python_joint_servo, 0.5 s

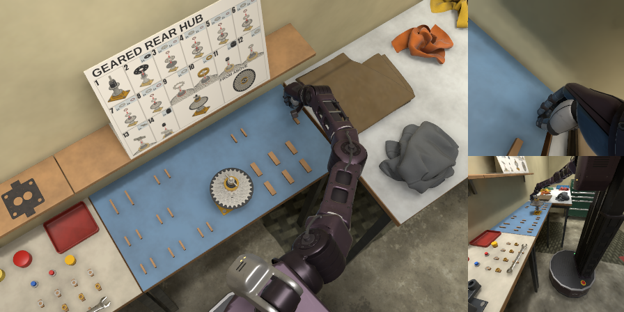R joints 43 61 -52 41 97 -36 -26, 503 -561 814, 0 0 -100, 98 -18 0, 5, tips 13 30 104, 20 46 106, 5 50 105, -9 34 52, -17 33 47. Torso joints 686. Base. Camera 16 119 2256, 30 -26 -92, -67 -74 -1
arm.servo_j([0.745, 1.070, -0.915, 0.715, 1.687, -0.622, -0.452])
arm.gripper.move(0.005)
arm.move_thumb(0.013, 0.030, 0.104)
arm.move_index(0.020, 0.046, 0.106)
arm.move_middle(0.005, 0.050, 0.105)
arm.move_ring(-0.009, 0.034, 0.052)
arm.move_little(-0.017, 0.033, 0.047)
torso.move(0.686)
base.move(0.000, 0.000, 0.000)

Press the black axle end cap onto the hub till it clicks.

arm.servo_j([0.733, 1.138, -0.918, 0.844, 1.675, -0.651, -0.421])
arm.gripper.move(0.000)
arm.move_thumb(0.014, 0.037, 0.102)
arm.move_index(0.019, 0.041, 0.104)
arm.move_middle(0.005, 0.045, 0.103)
arm.move_ring(-0.009, 0.035, 0.049)
arm.move_little(-0.018, 0.034, 0.044)
